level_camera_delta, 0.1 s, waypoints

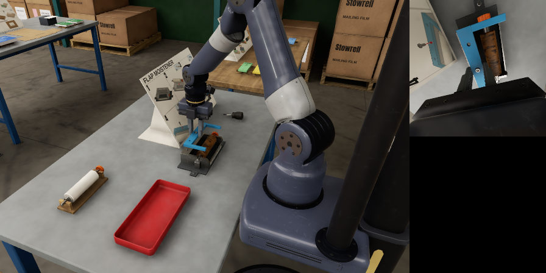R -27 587 944, 0 100 0, 93 0 -37, 26. Base. Camera 684, 1 54 84, 100 -1 0

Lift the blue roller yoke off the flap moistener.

R523498486500500500474 B500500501
